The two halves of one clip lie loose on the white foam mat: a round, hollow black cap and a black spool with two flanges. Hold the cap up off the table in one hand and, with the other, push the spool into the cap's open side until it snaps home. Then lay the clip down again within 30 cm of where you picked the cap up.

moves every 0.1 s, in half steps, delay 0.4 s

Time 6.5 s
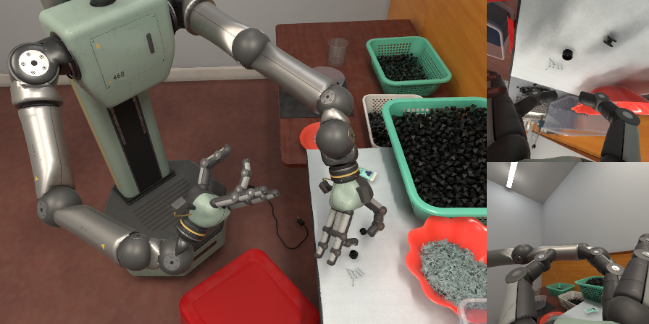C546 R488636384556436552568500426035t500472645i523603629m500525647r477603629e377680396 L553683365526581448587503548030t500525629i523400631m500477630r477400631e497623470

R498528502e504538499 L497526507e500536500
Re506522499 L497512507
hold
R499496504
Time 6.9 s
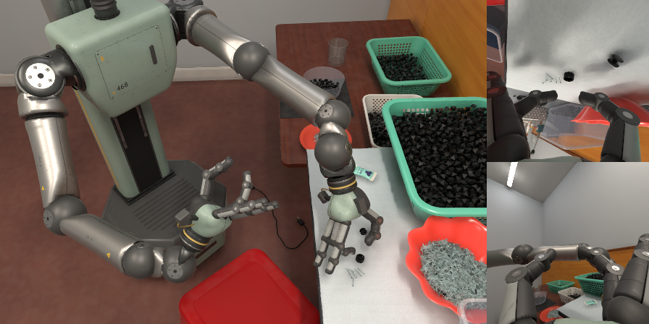C546 R488644384556436552568500427035t500472645i523603629m500525647r477603629e377689396 L553692365526581448587503548030t500525629i523400631m500477630r477400631e497632470

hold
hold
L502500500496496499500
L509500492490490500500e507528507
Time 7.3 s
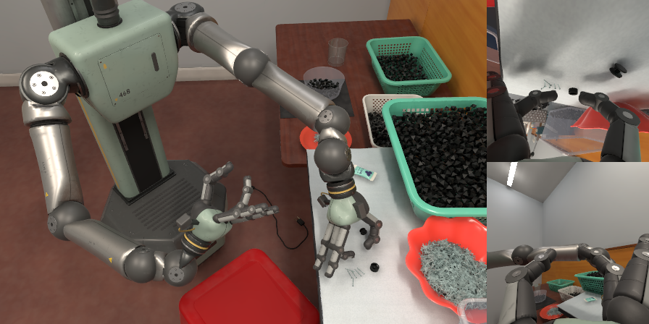C546 R487647385556436552568500427035t500472645i523603629m500525647r477603629e378694396 L553694365526581448587503548030t500525629i523400631m500477630r477400631e497637470

L516502487484484499500e513544514
R500498502 L523506483481482498500e512550510
L521504480481482498500e500540502
L517504484484484499500e491524496
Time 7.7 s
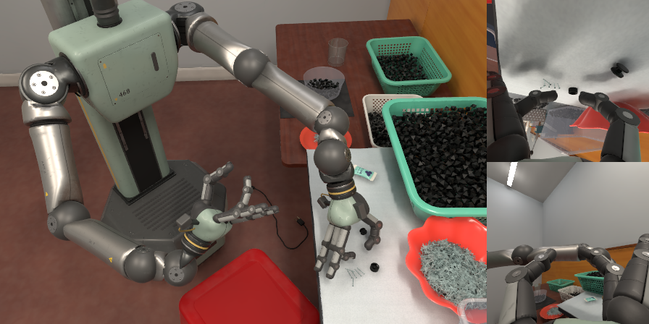C546 R487647385556436552568500427035t500472645i523603629m500525647r477603629e378694396 L554694363528579446586504551030t500525629i523400631m500477630r477400631e498639471

L512500488485488499500
L509500492489490498500
L504498497494494499500
hold
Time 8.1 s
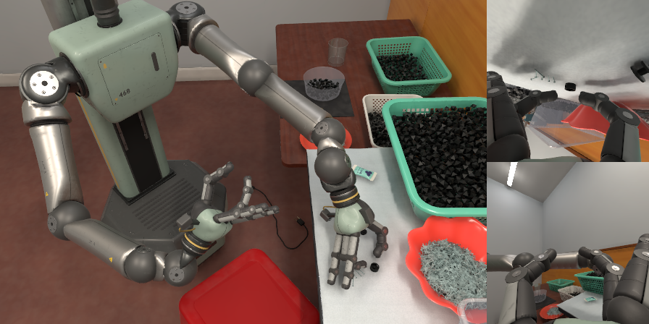C546 R488647385556436552568500427035t500472645i523603629m500525647r477603629e378694396 L559695358536572441578511561030t500525629i523400631m500477630r477400631e499647472

hold
hold
hold
hold
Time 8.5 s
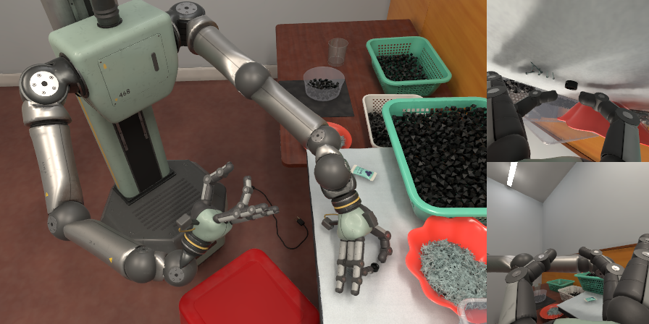C546 R487647385556436552568500427035t500472645i523603629m500525647r477603629e378694396 L561696356539569439575514564030t500525629i523400631m500477630r477400631e497647471

L497500507e500512502
L498504509e503514504
L498508509e503512504
L497506507e500512502
L495506507
L497506507
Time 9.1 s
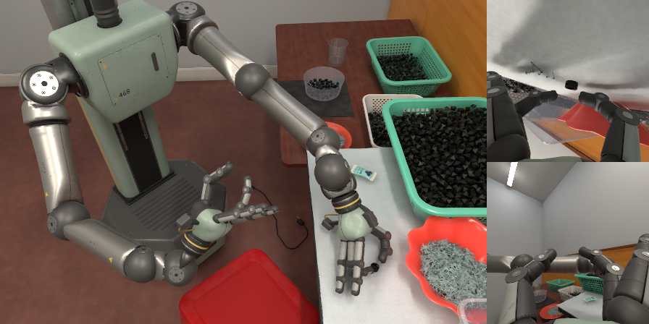C546 R487647385556436552568500427035t500472645i523603629m500525647r477603629e378694396 L561696356539569439576514564030t500525629i523400631m500477630r477400631e497648471

L497504507
L495504507
L497506507
L497498507
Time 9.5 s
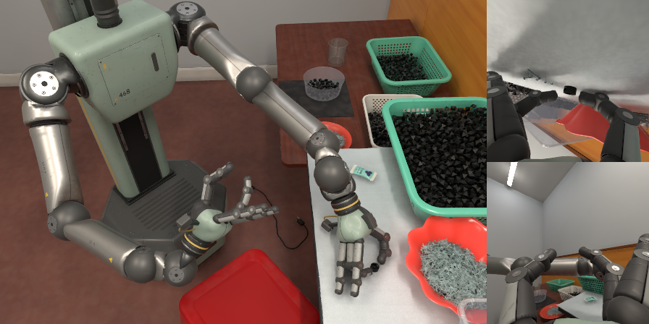C546 R488647385556436552568500427035t500472645i523603629m500525647r477603629e378694396 L561698356539569439575514564030t500525629i523400631m500477630r477400631e498652472

hold
hold
hold
hold
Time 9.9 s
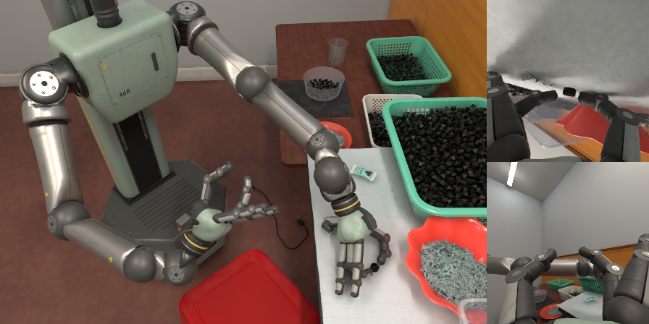C546 R487647385556436552568500427035t500472645i523603629m500525647r477603629e378694396 L561698356539569439576514564029t500524629i523400631m500477630r477400631e498651472

hold
hold
hold
Lt500501501
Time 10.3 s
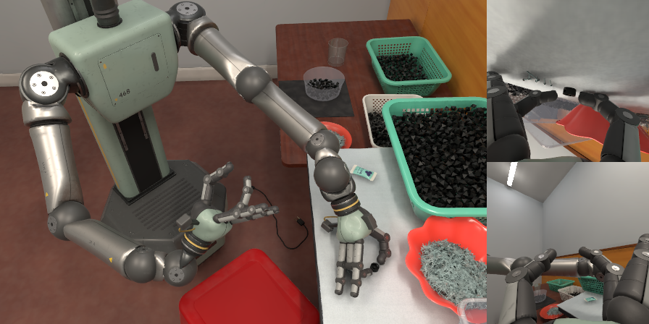C546 R487647385556436552568500427035t500472645i523603629m500525647r477603629e378694396 L561698356539569439575514564029t500525629i523400631m500477630r477400631e498652472

L497502507
L497504507
L497506507
L497508507t500498500i500498498m500502500r500498498
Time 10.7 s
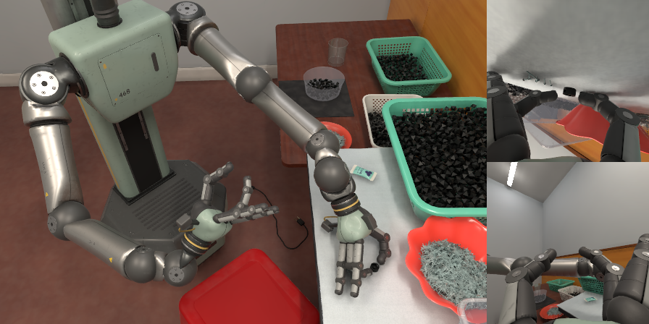C546 R487647385556436552568500427035t500472645i523603629m500525647r477603629e378694396 L561698356539569439576514564029t500525629i523400631m500477630r477400631e498652472

Lt500495500m500505500
hold
Lm500505500r500497497
Lm500505500
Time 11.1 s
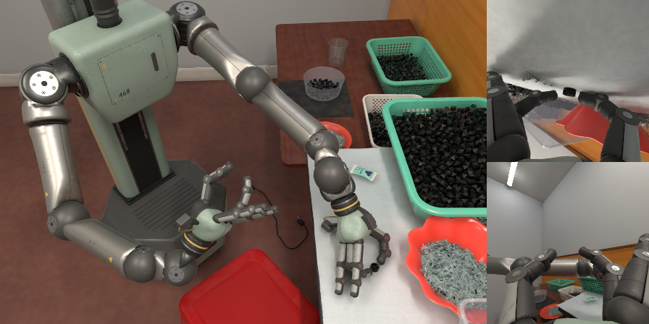C546 R487647385556436552568500427035t500472645i523603629m500525647r477603629e378694396 L561698356539568439576514564029t500524629i523400631m500477630r477400631e498652472

Lt500497500m500505500
Lm500505500
Lt500496500m500505500
Lt500499500m500500501
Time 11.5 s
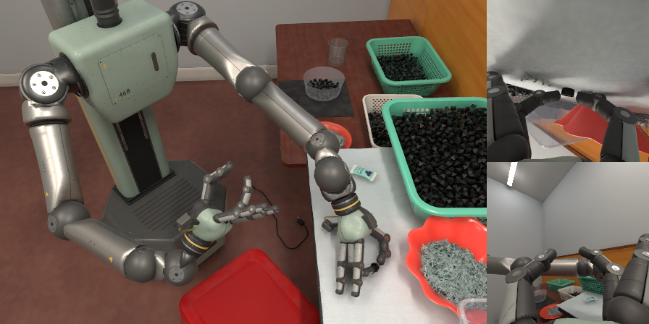C546 R488647385556436552568500427035t500472645i523603629m500525647r477603629e378694396 L561699357540569439575514564021t500521628i523400632m500483630r477401632e498652472

Li500498499m500502499r500498498
L494508503i500501500m500502498r500500499
L495510505t500498500i500502502m500504498r500501501
Li500505504r500501501
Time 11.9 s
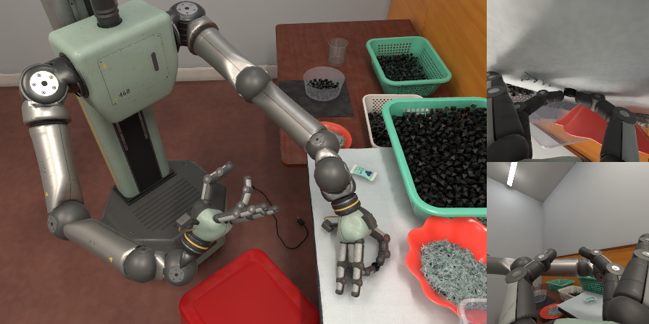C546 R487647385556436552568500427035t500472645i523603629m500525647r477603629e378694396 L561699357539569439575514564015t500519628i523400632m500487631r477401632e498652472

Li500506505
Li500505504
L495510505i500505504
hold
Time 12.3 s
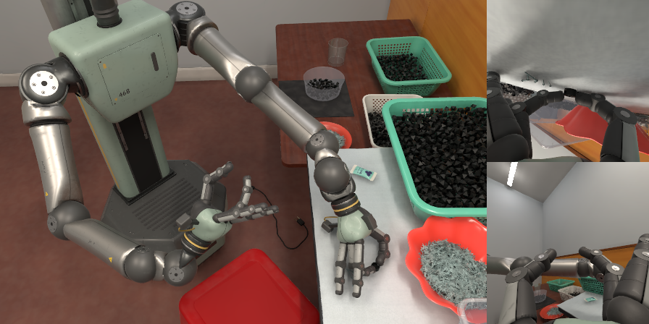C546 R487647385556436552568500427035t500472645i523603629m500525647r477603629e378694396 L561699357540568439576514564015t500520628i523400631m500487630r477404635e498651472

L497500505
hold
L497500505
L495492507
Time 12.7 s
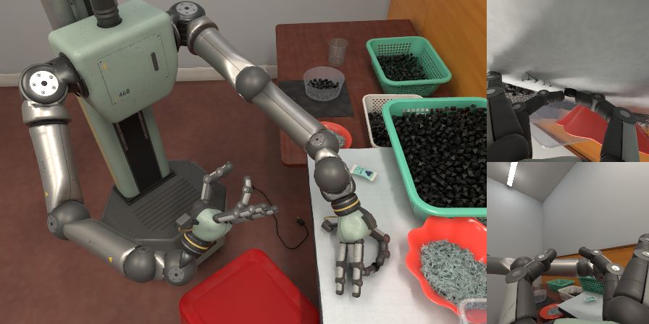C546 R487647385556436552568500427035t500472645i523603629m500525647r477603629e378694396 L561699356539568439576514564014t500520628i523401633m500488630r477403634e498652472

L496482509
L494472511
L492468512
L494478511
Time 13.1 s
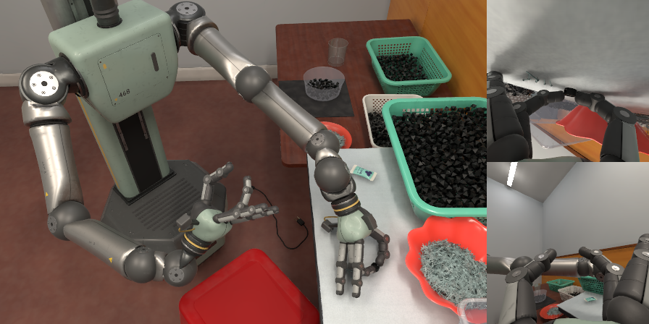C546 R487647385556436552568500427035t500472645i523603629m500525647r477603629e378694396 L561698356539569439576514564013t500519629i523403634m500488630r477403634e498652472

hold
hold
hold
L499496504
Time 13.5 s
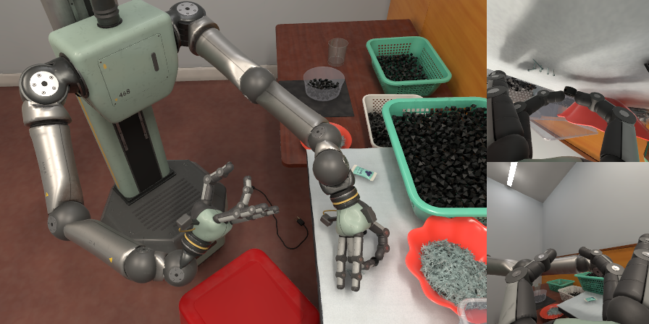C546 R488647385556436552568500427035t500472645i523603629m500525647r477603629e378694396 L560693358539569439575514564013t500519629i523405636m500488630r477403634e501655475

hold
Lt500497499i500501501r500501500
hold
L495498507
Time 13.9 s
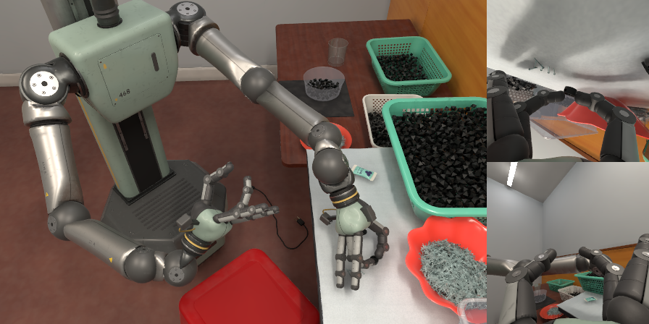C546 R488647385556436552568500427035t500472645i523603629m500525647r477603629e378694396 L560693358539569439575514564013t500519629i523406636m500488630r477403634e501655475

L487496515i500498499m500503499r500504503
L477496527498500500500
L467494539496502503500
L461494550
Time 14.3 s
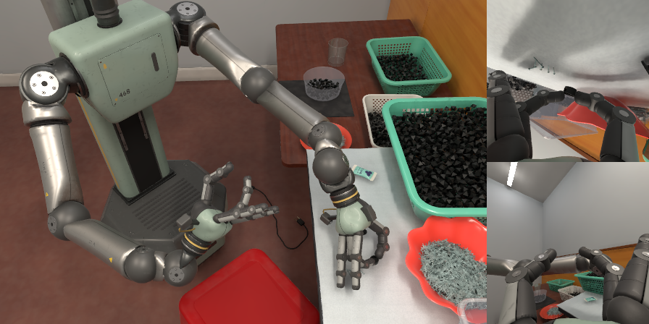C546 R487647385556436552568500427035t500472645i523603629m500525647r477603629e378694396 L560693358539569439576514564013t500519629i523406637m500488630r477405635e502655475

L458494555498500502500
L460496559
L467496563498500502500
L474500564
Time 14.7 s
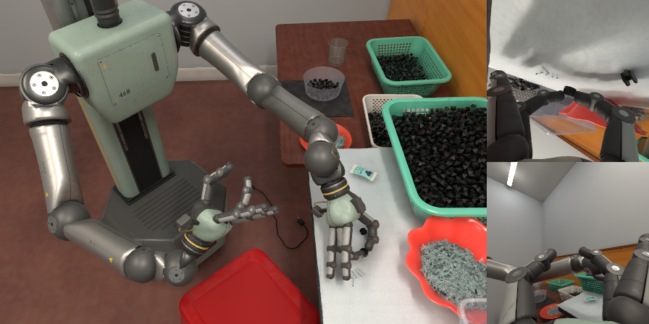C546 R488647385556436552568500427035t500472645i523603629m500525647r477603629e378694396 L553692366538568438576516563013t500518629i523406636m500487631r477409638e506668485

L482510556
L486518543
L492518530
L494516520
